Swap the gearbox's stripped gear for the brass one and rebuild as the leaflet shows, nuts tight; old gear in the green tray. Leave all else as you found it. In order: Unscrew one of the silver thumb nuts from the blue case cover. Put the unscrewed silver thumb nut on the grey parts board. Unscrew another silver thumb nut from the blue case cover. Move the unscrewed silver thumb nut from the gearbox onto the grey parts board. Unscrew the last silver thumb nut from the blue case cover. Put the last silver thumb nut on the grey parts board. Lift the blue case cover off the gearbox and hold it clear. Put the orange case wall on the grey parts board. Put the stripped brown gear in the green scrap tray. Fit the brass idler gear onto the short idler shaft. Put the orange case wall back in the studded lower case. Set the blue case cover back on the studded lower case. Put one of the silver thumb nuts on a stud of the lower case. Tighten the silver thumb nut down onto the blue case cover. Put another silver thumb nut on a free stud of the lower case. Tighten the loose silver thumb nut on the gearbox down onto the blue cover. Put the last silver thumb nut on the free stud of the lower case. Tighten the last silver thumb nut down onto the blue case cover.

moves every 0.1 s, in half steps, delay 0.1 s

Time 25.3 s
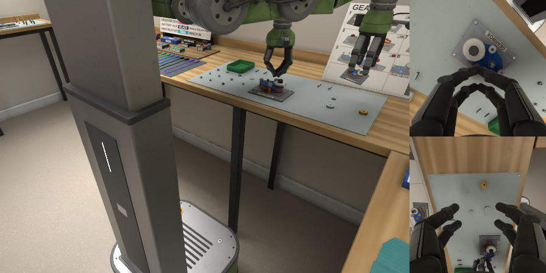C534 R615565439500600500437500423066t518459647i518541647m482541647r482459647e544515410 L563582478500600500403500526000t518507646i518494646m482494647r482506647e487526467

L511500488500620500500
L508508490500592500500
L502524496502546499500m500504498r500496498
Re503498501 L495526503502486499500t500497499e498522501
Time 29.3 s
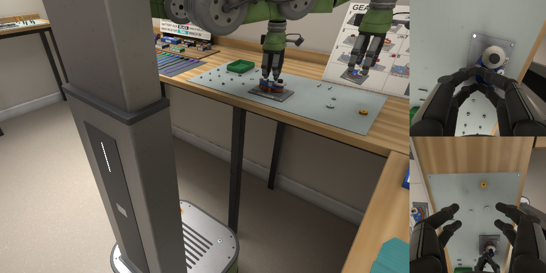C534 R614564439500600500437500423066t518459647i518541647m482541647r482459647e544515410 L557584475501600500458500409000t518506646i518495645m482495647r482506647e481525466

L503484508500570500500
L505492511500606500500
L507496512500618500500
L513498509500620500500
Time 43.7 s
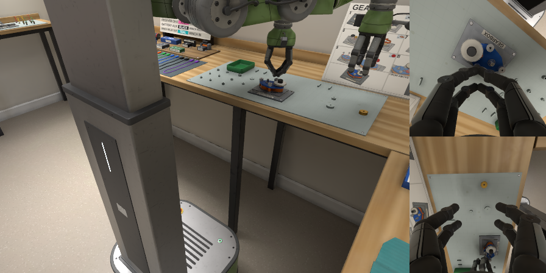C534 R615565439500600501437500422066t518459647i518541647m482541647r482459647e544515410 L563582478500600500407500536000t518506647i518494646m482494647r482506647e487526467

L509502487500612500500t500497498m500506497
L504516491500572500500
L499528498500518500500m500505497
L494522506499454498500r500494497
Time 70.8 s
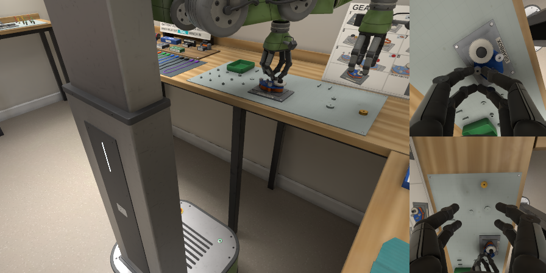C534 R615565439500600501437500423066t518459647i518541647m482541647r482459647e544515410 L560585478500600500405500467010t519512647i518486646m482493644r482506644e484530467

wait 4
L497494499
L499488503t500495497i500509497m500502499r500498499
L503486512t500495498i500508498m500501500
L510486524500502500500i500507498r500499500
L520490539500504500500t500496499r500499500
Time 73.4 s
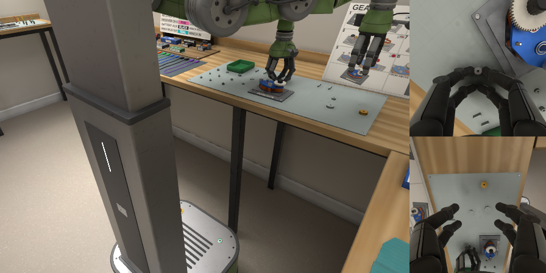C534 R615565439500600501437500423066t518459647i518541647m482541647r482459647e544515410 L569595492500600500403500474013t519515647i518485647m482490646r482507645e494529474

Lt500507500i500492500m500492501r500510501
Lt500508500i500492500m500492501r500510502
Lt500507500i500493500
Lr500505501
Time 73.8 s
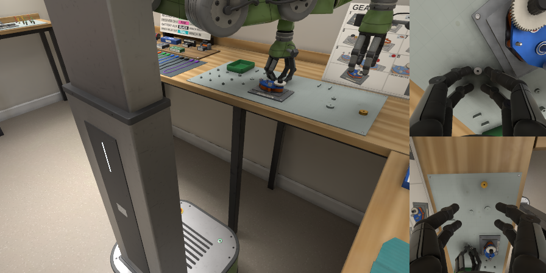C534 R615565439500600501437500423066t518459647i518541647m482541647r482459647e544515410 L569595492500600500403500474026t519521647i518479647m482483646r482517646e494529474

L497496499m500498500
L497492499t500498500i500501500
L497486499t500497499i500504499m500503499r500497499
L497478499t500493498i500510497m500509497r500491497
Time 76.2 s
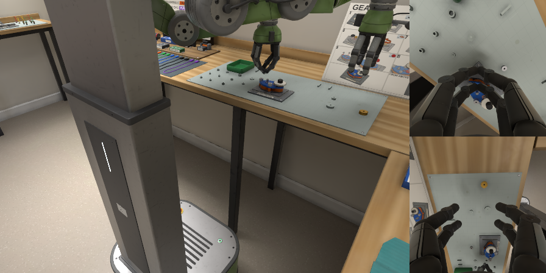C534 R615565439500600500437500423066t518459647i518541647m482541647r482459647e544514410 L552581484500600500600500495000t519506647i518493647m482494647r482506647e479542468

L488518481500560500500
L495528492500528500500r500494497
L494526499500480500500
L486518504500426500500m500506498r500495498
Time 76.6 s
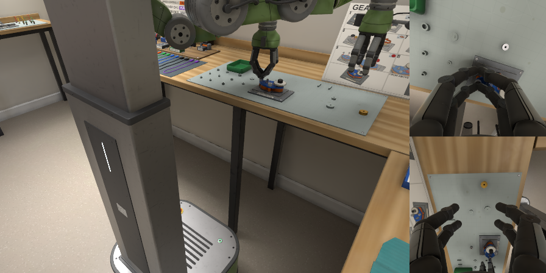C534 R614564439500600501437500422066t518459647i518541647m482541647r482459647e544515410 L551584481500600500592500462000t519506646i518493647m482493646r482505646e478544467

L479518504500390500500i500504498m500506498
L477518500500378500500
L478518495499376503500r500496498
L479516492499378503500t500498499
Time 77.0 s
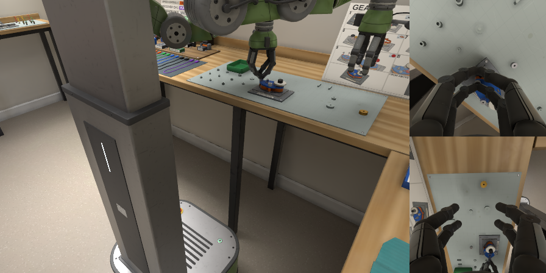C534 R614565439500600501437500423066t518459647i518541647m482541647r482459647e545516410 L547585481501600499593499537000t519506646i518493647m482493646r482505646e473543467

L481516488501376502500
L483516485502376503500r500496499
L487516482500376504500m500505499e487496491
L491516482499378503500
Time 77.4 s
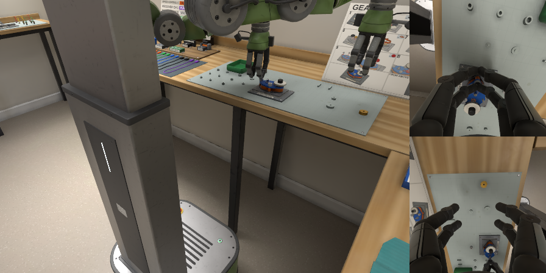C534 R614565439500600501437500423066t518459647i518541647m482541647r482459647e545516410 L545585478502600500540500592000t519506646i518493647m482493645r482505645e470541466

L496516482499378503500
L500516481499376503500r500497499
L504516483498376504500
L508516486498378504500
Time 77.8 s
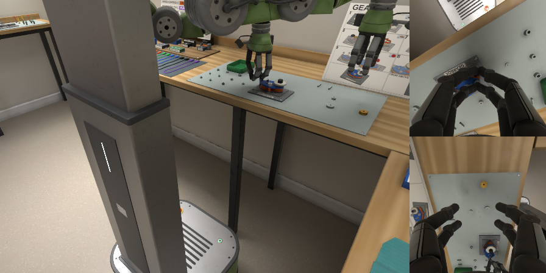C534 R614565439500600501437500423066t518459647i518541647m482541647r482459647e545516410 L545585474502600501454500589000t519506646i518493647m482493645r482506645e469538464

L510516489498378504500m500504499
L511516495497378502500e514488500
L508506497497404502500
L502490499498452501500m500503499
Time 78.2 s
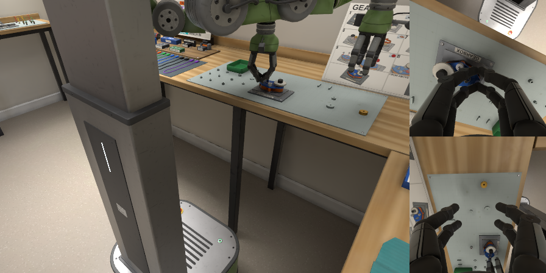C534 R614565439500600501437500423066t518459647i518541647m482541647r482459647e544516410 L549585472501600501401501511000t519506646i518493647m482494645r482506645e472533464

L497482502498486501500r500497499
L496484505
L496494505500498500500
L497498502
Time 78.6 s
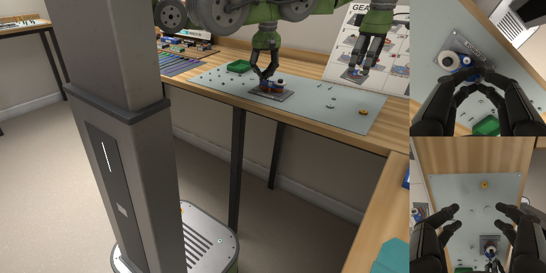C534 R615565440500600500437500423066t518459647i518541647m482541647r482459647e544516410 L549582473500600500400500499000t519506646i518493647m482493646r482506646e473531464

hold
hold
hold
L490500499500550500500
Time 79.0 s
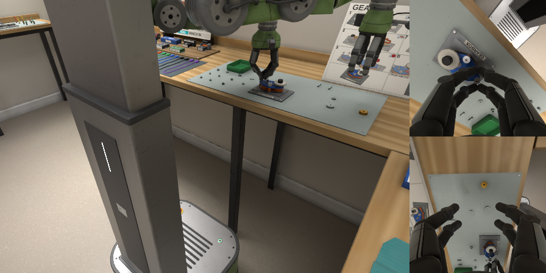C534 R615565439500600501437500423066t518459647i518541647m482541647r482459647e544516410 L549582473500600500400500499000t519506646i518493647m482493646r482506646e473531464

L482498502500598500500
L480498506500618500500
L481500507500620500500
Re503498501 L486500511500620500500e498526504
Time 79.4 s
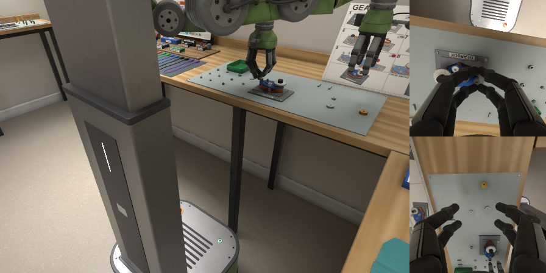C534 R614565439500600501437500423066t518459647i518541647m482541647r482459647e544516410 L546582474501600500429500571000t519506646i518493647m482493646r482506646e470535464

L488500515500620500500
L493498516501620502500
L497498514501620502500
L501500516500620500500
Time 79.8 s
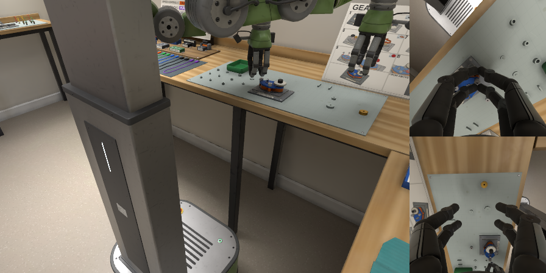C534 R615565440500600500437500423066t518459647i518541647m482541647r482459647e544515410 L544582477500600500510500599000t519506646i518493646m482493646r482506646e471539465

L503498517500620500500i500503498
L507498515502620499500
L509498511500620500500
L513500509500620500500
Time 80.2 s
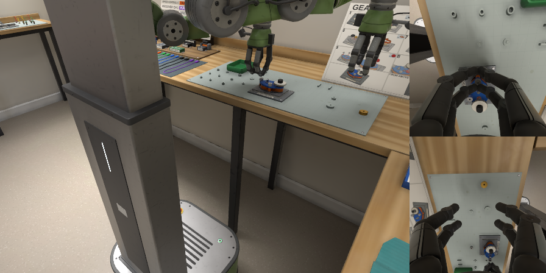C534 R615565440500600501437500423066t518459647i518541647m482541647r482459647e544515410 L546582480500600500584500554000t519506646i518493646m482493646r482506646e474542467

L515500505500618500500
L514498500500620500500r500497499
L513500499501612497500
L508516497501570497500
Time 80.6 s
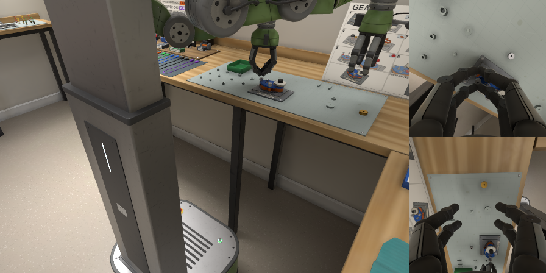C534 R615565439500600500437500423066t518459647i518541647m482541647r482459647e544515410 L550583481500600500596500471000t519506646i518493646m482493645r482506646e478544467

L500528500500518500500
L489520502500454500500
L482516504500404500500r500496499
L478516502500384500500r500498500
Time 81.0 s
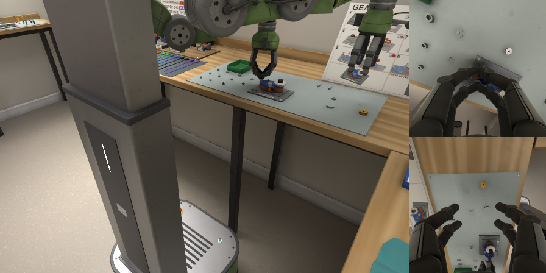C534 R614564439500600501437500423066t518459647i518541647m482541647r482459647e544515410 L549585481501600500600499494000t519506646i518493646m482493645r482505645e477544467

L476514499501378502500
L477514493501376502500
L478514491501376502500
L480514487499378503500e481496493
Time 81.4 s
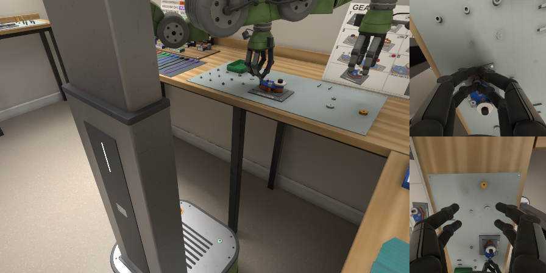C534 R614565439500600501437500423066t518459647i518541647m482541647r482459647e545515410 L546585480502600500568499573000t519506646i518493646m482493645r482505645e472542466

L483514485499378503500m500504500e486498492
L488514481499378503500
L492514479500376504500
L496514482500376504500i500504499
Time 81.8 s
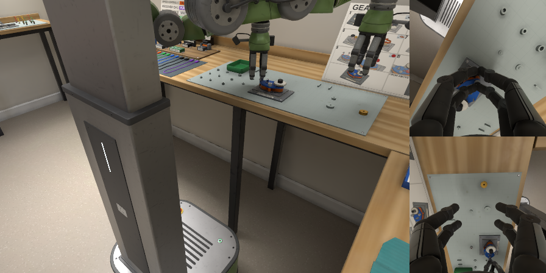C534 R614565439500600500437500423066t518459647i518541647m482541647r482459647e544515410 L545585476502600500486500599000t519506646i518493646m482493645r482506645e470540465

L500516481499376503500
L504516483499378503500r500498499
L506516487497378502500i500504498m500502499
L509516492497378502500e512488500
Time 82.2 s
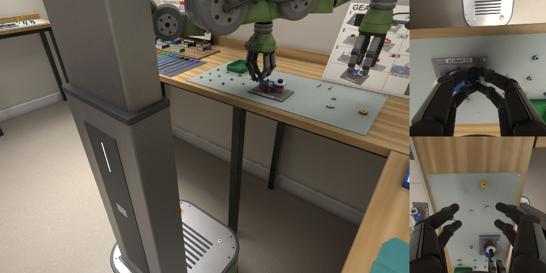C534 R614565439500600501437500423066t518459647i518541647m482541647r482459647e544515410 L547585473501600501414501551000t519506646i518493646m482494645r482506645e471535464

L510512494497386502500m500502500r500498500
L505496497497426502500
L497482499498480501500
L488482500500544500500
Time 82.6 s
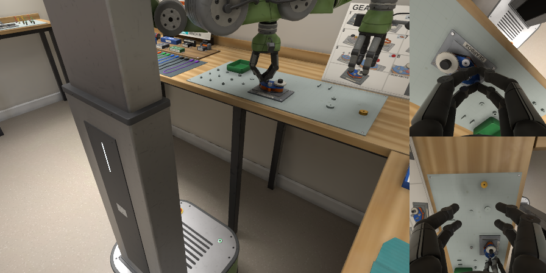C534 R615565440500600500437500423066t518459647i518541647m482541647r482459647e544515410 L549583472500600501400500502000t519506646i518493646m482493645r482507645e473533464

L482490502500592500500r500497499
L480496506498614501500
L480498510498620501500m500503499
Re503498501 L485498514500620500500e496526505
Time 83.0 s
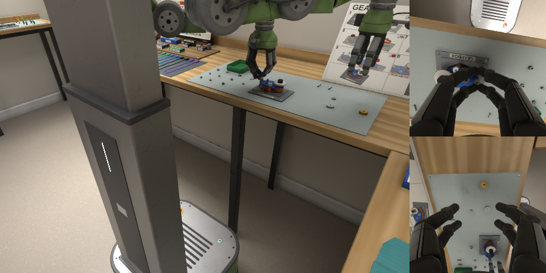C534 R614565439500600501437500423066t518459647i518541647m482541647r482459647e544515410 L546582473500600500422500563000t519506646i518493646m482493645r482507645e471534464

L489500516500618500500
L495500518500620500500
L496500517502620499500
L499498517502618499500
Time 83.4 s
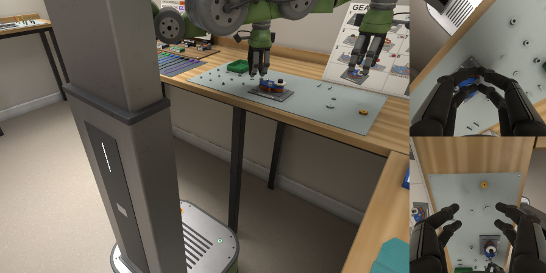C534 R615565440500600500437500423066t518459647i518541647m482541647r482459647e544515410 L544582477500600500511500599000t519506646i518493646m482493645r482507645e470540465

L503498517500620500500
L509498514500620500500
L510500512502620499500
L513500509502620499500r500496499
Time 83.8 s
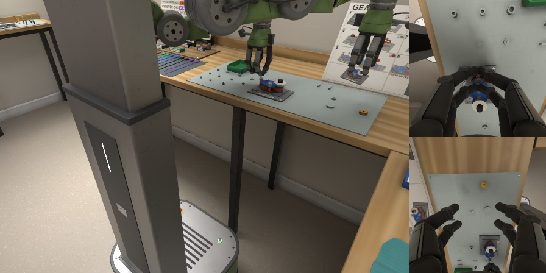C534 R615565439500600501437500423066t518459647i518541647m482541647r482459647e544515410 L546582480500600500584500554000t519506646i518493646m482493645r482507645e474542467

L515498505500620500500
L514498500500620500500
L512502497502610499500m500504499
L508516497502570499500
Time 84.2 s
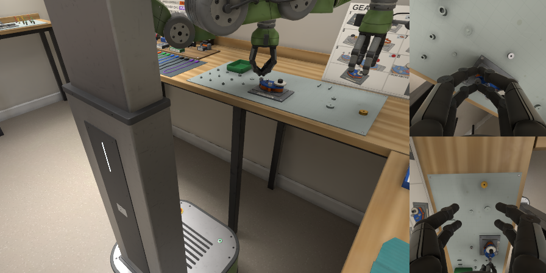C534 R615565440500600500437500423066t518459647i518541647m482541647r482459647e544515410 L550583481500600500596500471000t519506646i518493646m482493646r482506646e478544467

L500528500500518500500
L489520502499454498500
L482516504500406500500m500504499
L478516502500382500500
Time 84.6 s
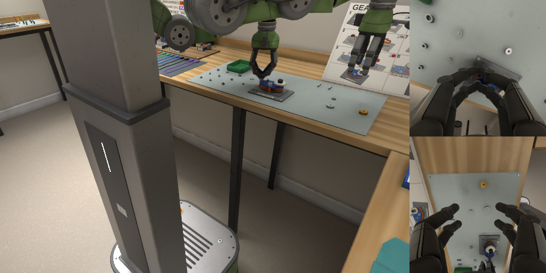C534 R614564439500600501437500423066t518459647i518541647m482541647r482459647e544515410 L550584481501600500599499483000t519506646i518493646m482493645r482506645e478545468

L476516499501376502500
L477516493501376502500
L479516489501378502500t500498499
L482516486499376503500
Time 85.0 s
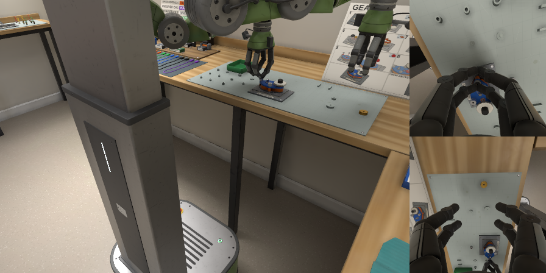C534 R614565439500600501437500423066t518459647i518541647m482541647r482459647e544515410 L546585480502600500568499573000t519506646i518493646m482493645r482506645e472543466

L485516483499376503500i500503499
L488514481500378504500
L492514479500378504500r500498500
L497516481499376503500
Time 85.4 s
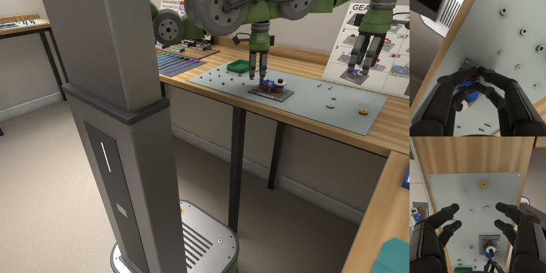C534 R614565439500600501437500423066t518459647i518541647m482541647r482459647e544515410 L545585477501600500497500600000t519506646i518493646m482493645r482506645e470540465

L500516481499378503500
L504516483498378504500
L508516486497376502500
L511516491497376502500e513488499
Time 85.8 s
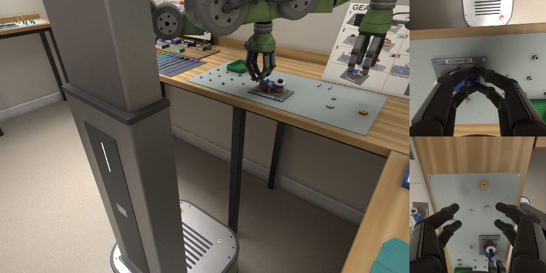C534 R614565439500600501437500423066t518459647i518541647m482541647r482459647e544515410 L547585473502600501414501551000t519506646i518493646m482493645r482506645e470535464

L511512495497386502500m500503500
L505498497497428502500
L499484498498470501500
L497482502m500503499r500498499
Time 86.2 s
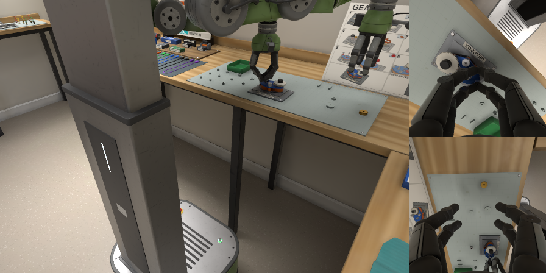C534 R615565440500600500437500423066t518459647i518541647m482541647r482459647e544515410 L549583472500600500400500499000t519506646i518493646m482493646r482507646e473532464

L494490506i500504498
hold
hold
hold
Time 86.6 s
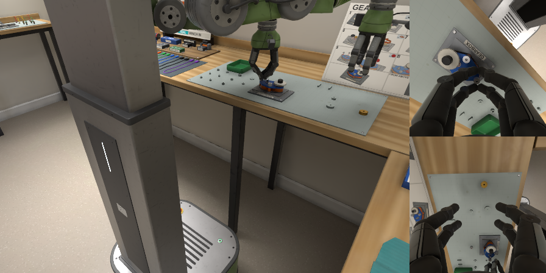C534 R614564439500600501437500423066t518459647i518541647m482541647r482459647e544515410 L549582473500600500400500499000t519506646i518493646m482494646r482507646e472531464

Lr500497499
L497498499500508500500
L491498501500550500500
L482498502500594500500
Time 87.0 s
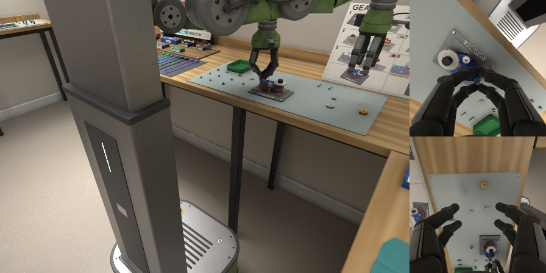C534 R615565440500600500437500423066t518459647i518541647m482541647r482459647e544515410 L548582473500600500401500514000t519506646i518493646m482494646r482507646e472532464

L480500506500614500500
L481500507500620500500
Re502500499 L486498511500620500500e498526504
L490500514501620502500m500503499
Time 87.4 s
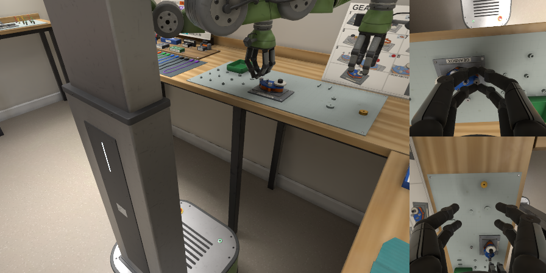C534 R614565439500600501437500423066t518459647i518541647m482541647r482459647e544515410 L545582475500600500447501584000t519506646i518493646m482494646r482507646e470536464

L495500515500620500500
L495500515500620500500r500496499
L501498516502620499500
L503498517502620499500
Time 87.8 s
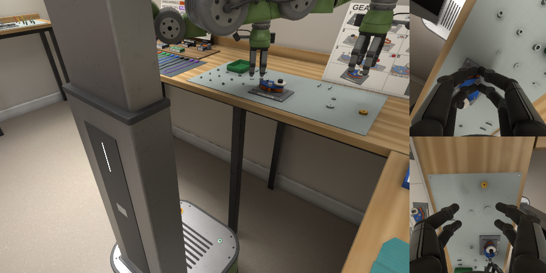C534 R615565440500600500437500423066t518459647i518541647m482541647r482459647e544515410 L544582477500600500521500598000t519506646i518493646m482493646r482507646e470539465

L507498515500620500500
L510498512500620500500
L514498508500618500500
L515498505502618499500
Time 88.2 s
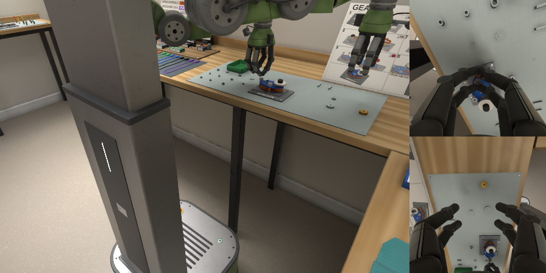C534 R615565440500600500437500423066t518459647i518541647m482541647r482459647e544515410 L547582481500600500594501535000t519506646i518493646m482493646r482506646e475542467

L514498500502620499500
L513502499500612500500
L508516497500570500500
L499528498499518498500
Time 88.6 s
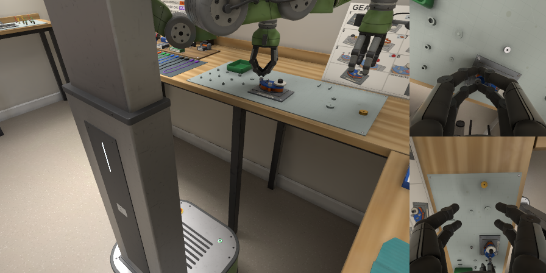C534 R615565439500600501437500423066t518459647i518541647m482541647r482459647e544515410 L551584481499600500593501462000t519506646i518493646m482493646r482506646e478544467

L489520502499454498500
L482516504500404500500i500503499m500505499r500496499
L478516502501382502500m500504499r500498499
L476516499501378502500
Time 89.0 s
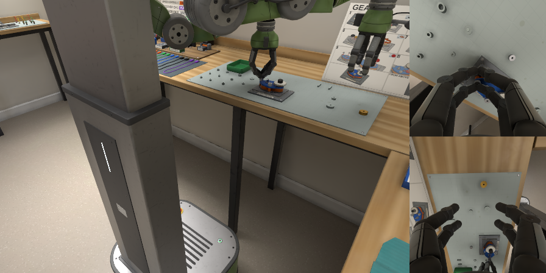C534 R614564439500600501437500423066t518459647i518541647m482541647r482459647e544515410 L548584481501600499599499516000t519506646i518493646m482493645r482505645e476544467

L477516493501378502500
L478516491501378502500
L482514486501376502500
L485514483499376503500
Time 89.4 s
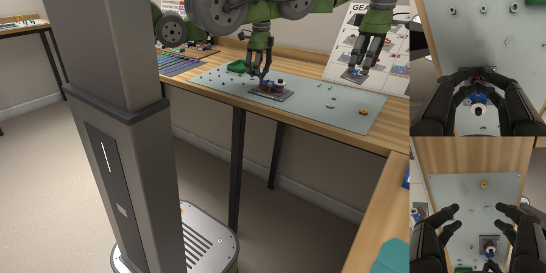C534 R614565439500600501437500423066t518459647i518541647m482541647r482459647e544515410 L545585479502600500550499587000t519506646i518493646m482493644r482506644e471542466

L488514481499376503500
L493514481500378504500
L496514482500378504500
L500514481499378503500
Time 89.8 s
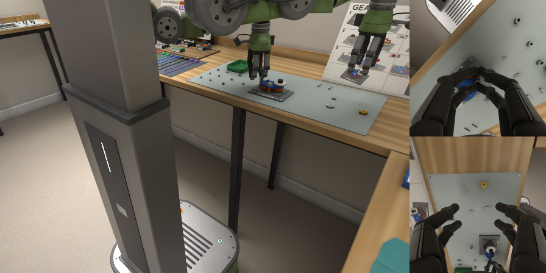C534 R614565439500600501437500423066t518459647i518541647m482541647r482459647e544515410 L545585475501600500464500593000t519506646i518493646m482493644r482506644e469538464

L504514483499378503500
L506514487497376502500
L511514491497378502500
L511512495497386502500e514488500
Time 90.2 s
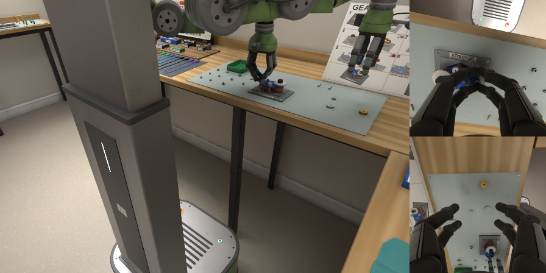C534 R614565439500600501437500423066t518459647i518541647m482541647r482459647e544515410 L548585472501600501405501531000t519506646i518493646m482494644r482506644e471533464

L505498497498426501500
L497484499498480501500
L488482500498542501500i500504498
L481488503500592500500
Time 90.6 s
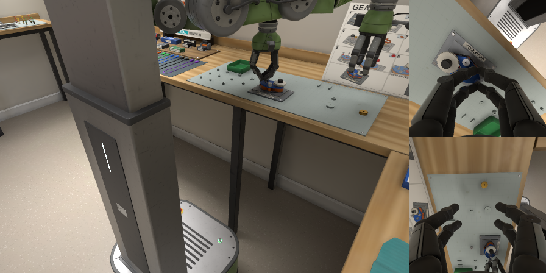C534 R615565440500600500437500423066t518459647i518541647m482541647r482459647e544515410 L548582472500600500401500514000t519506646i518493646m482493645r482507645e472531464

L477498505500614500500
L482498509500620500500
L487498513500620500500
Re503498501 L489500516500620500500e501524506
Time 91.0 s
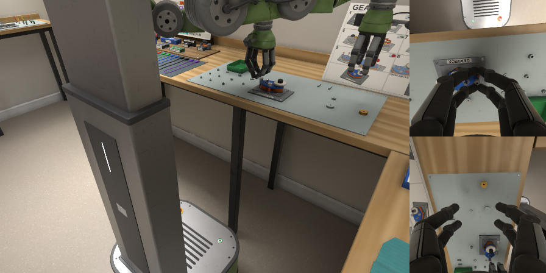C534 R614564439500600501437500423066t518459647i518541647m482541647r482459647e544515410 L545582474501600500438500578000t519506646i518493646m482493645r482507645e470534464

L493500519501620502500e506522506
Re501502502 L497498518501620502500e509520506
L501500516500620500500
L503498517500620500500
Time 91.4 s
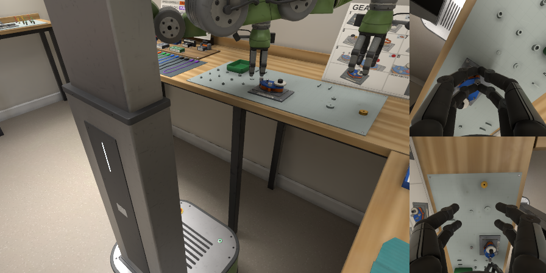C534 R615565440500600501437500423066t518459647i518541647m482541647r482459647e544515410 L545582478500600500532500595000t519506646i518493646m482493645r482507645e471540466

L507500515500620500500
L510498512500620500500
L513498509502618499500
L515498505502618499500r500496499
